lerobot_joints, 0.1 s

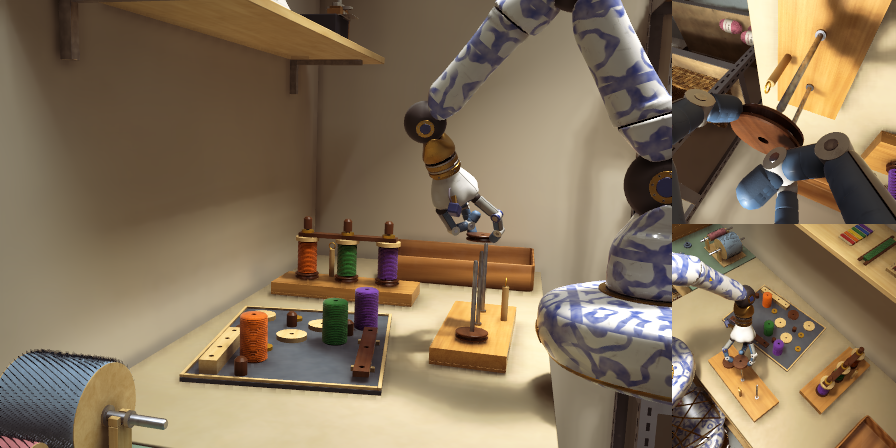R joints 5 19 -8 120 -28 61 30, 348 -173 983, -35 -38 -86, 88 -46 -16, 48, tips 0 -41 140, -18 -10 99, -28 20 147. Torso joints 552. Base. Camera 258 1121 1189, 27 -95 -14, -96 -27 2
{"j1.pos": 5.1, "j2.pos": 19.3, "j3.pos": -7.6, "j4.pos": 119.8, "j5.pos": -27.7, "j6.pos": 60.8, "j7.pos": 30.4, "grip.pos": 34, "thumb_x.pos": 0.0, "thumb_y.pos": -41.5, "thumb_z.pos": 140.0, "index_x.pos": -17.9, "index_y.pos": -10.2, "index_z.pos": 98.8, "middle_x.pos": -28.1, "middle_y.pos": 20.2, "middle_z.pos": 146.6, "t1.pos": 552.2, "forward.pos": 0.0, "left.pos": 0.0, "turn_left.pos": 0.0}

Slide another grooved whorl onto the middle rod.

{"j1.pos": 5.0, "j2.pos": 21.0, "j3.pos": -8.0, "j4.pos": 120.4, "j5.pos": -28.7, "j6.pos": 58.8, "j7.pos": 31.8, "grip.pos": 24, "thumb_x.pos": 0.0, "thumb_y.pos": -38.0, "thumb_z.pos": 139.3, "index_x.pos": -18.0, "index_y.pos": -10.2, "index_z.pos": 99.3, "middle_x.pos": -23.7, "middle_y.pos": 14.6, "middle_z.pos": 145.2, "t1.pos": 552.2, "forward.pos": 0.1, "left.pos": 0.0, "turn_left.pos": 0.0}
